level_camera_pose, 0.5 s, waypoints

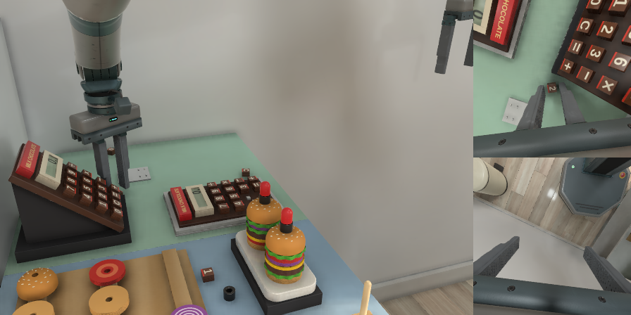R 573 259 1114, 0 100 0, -81 0 -58, 128. L -252 431 778, 0 100 0, -67 0 -74, 29. Base. Camera 460, 0 43 90, 100 0 0
R643565529500600500419500442128 L437608445500600500433500426029 B500500500

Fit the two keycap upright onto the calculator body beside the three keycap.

L437610445500600500432500426029
